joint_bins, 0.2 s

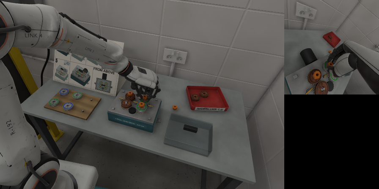R joints 14 4 125 -68 45 84, 533 -223 124, 3 -5 -100, 39 -92 6, 16, tips 21 48 176, 34 85 177, 8 86 177, -14 60 80, -31 60 73. Torso joints 483. Base. Camera -70 -294 699, 72 10 -68, 18 -98 4

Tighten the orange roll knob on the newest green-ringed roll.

116 150 101 128 191 154 3 128 128 128 128 128 128 128 128 128 128 128 128 128 128 128 128 128 128 128
